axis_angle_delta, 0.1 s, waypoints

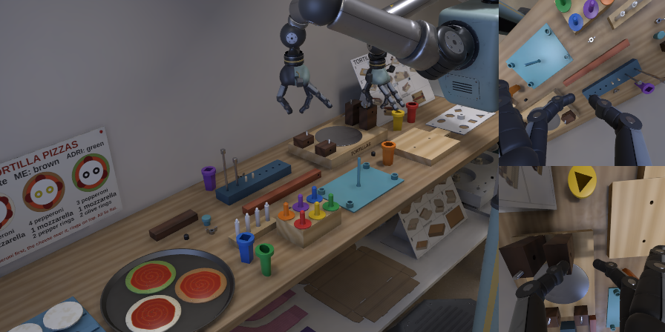R 530 -144 156, -1 -2 -100, -100 0 1, 36, tips 0 -29 146, 23 101 131, 0 25 147, -23 102 129. L 478 351 308, 0 0 -100, 64 77 0, 20, tips 0 20 145, 23 -103 129, 0 -18 147, -23 -100 131. Base. Camera -627 1466 949, 68 -56 -47, -66 -74 -8

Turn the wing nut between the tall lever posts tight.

right position: -0.1 0.1 0.0; rotation: 0.46 0.25 0.85 0.2; gripper: 3.1; thumb: 0.0 0.5 -0.1; index: 0.0 0.3 -0.3; middle: 0.0 0.0 0.0; ring: 0.0 -0.1 0.1
left position: 0.0 0.0 0.0; rotation: 0.98 -0.13 -0.14 0.1; gripper: 2.1; thumb: 0.0 0.0 0.0; index: 0.0 0.0 0.1; middle: 0.0 0.0 0.0; ring: 0.0 -0.4 -0.4
base: 0.0 0.0 0.0
